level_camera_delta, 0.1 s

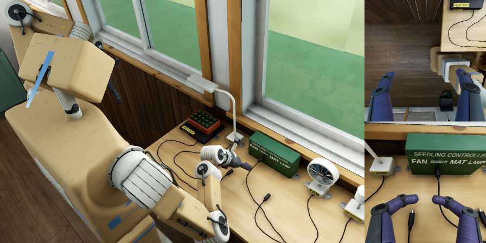R 119 999 842, 51 74 44, 65 0 -76, 25, tips 0 -21 130, 0 21 131. L -414 762 1076, 0 100 0, 70 0 -71, 126, tips 0 75 146, 0 -74 147. Base. Camera 1058, -9 66 74, 99 13 0

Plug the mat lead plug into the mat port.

R452510489499503501501t500500500i500500500 L500500500 B500500500
